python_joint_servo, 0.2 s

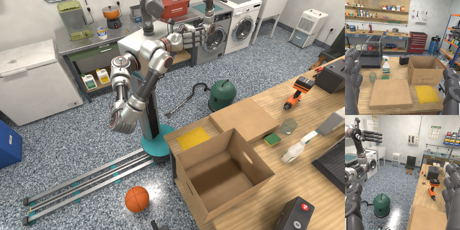R joints 79 44 -34 119 -66 49 -104, 388 -47 1604, 12 99 -7, 98 -11 17, 126, tips 0 -75 145, 23 74 147, 0 74 147, -23 74 147. L joints 16 70 76 122 -64 92 -77, 253 414 1607, 86 -50 -7, -50 -86 1, 126, tips 0 76 145, 23 -74 147, 0 -74 147, -23 -74 147. Torso joints 888. Base. Camera 855 -733 2015, -42 48 -77, 78 63 -3
right.servo_j([1.370, 0.764, -0.600, 2.080, -1.146, 0.860, -1.807])
right.gripper.move(0.126)
right.move_thumb(0.000, -0.075, 0.145)
right.move_index(0.023, 0.074, 0.147)
right.move_middle(0.000, 0.074, 0.147)
right.move_ring(-0.023, 0.074, 0.147)
left.servo_j([0.283, 1.213, 1.332, 2.131, -1.109, 1.597, -1.340])
left.gripper.move(0.126)
left.move_thumb(0.000, 0.076, 0.145)
left.move_index(0.023, -0.074, 0.147)
left.move_middle(0.000, -0.074, 0.147)
left.move_ring(-0.023, -0.074, 0.147)
torso.move(0.888)
base.move(0.000, 0.000, 0.000)

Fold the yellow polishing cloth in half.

right.servo_j([1.374, 0.761, -0.604, 2.078, -1.151, 0.859, -1.804])
left.servo_j([0.282, 1.210, 1.331, 2.129, -1.111, 1.600, -1.344])
base.move(-0.001, -0.001, -0.001)
